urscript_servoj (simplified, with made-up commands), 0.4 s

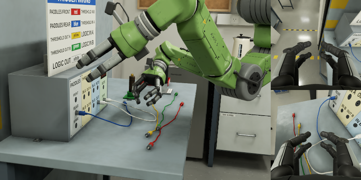R joints 2 -36 66 80 84 -110 60, 457 -21 971, 24 74 -63, 95 -30 1, 25, tips 18 -21 146, 18 21 146, -18 21 147, -18 -21 147. L joints 52 -21 84 72 79 -118 97, 493 469 1165, 79 0 -62, 0 -100 0, 26, tips 18 21 147, 18 -21 146, -18 -21 146, -18 21 147. Torso joints 741. Base. Camera 238 1187 1300, 20 -95 -23, -98 -21 3
right: servoj([0.0304, -0.6253, 1.1456, 1.3897, 1.4598, -1.9197, 1.0449])
right: rq_move(204)
right: set_thumb([0.018, -0.021, 0.146])
right: set_index([0.018, 0.021, 0.146])
right: set_middle([-0.018, 0.021, 0.147])
right: set_ring([-0.018, -0.021, 0.147])
left: servoj([0.9047, -0.3601, 1.4685, 1.2630, 1.3732, -2.0660, 1.6869])
left: rq_move(203)
left: set_thumb([0.018, 0.021, 0.147])
left: set_index([0.018, -0.021, 0.146])
left: set_middle([-0.018, -0.021, 0.146])
left: set_ring([-0.018, 0.021, 0.147])
set_torso([0.741])
set_base([0.000, 0.000, 0.0000])

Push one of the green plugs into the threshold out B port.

right: servoj([0.0269, -0.6944, 1.1736, 1.3660, 1.6169, -2.1363, 0.9690])
left: set_thumb([0.018, 0.020, 0.147])
left: set_index([0.018, -0.020, 0.146])
left: set_middle([-0.018, -0.020, 0.146])
left: set_ring([-0.018, 0.021, 0.146])
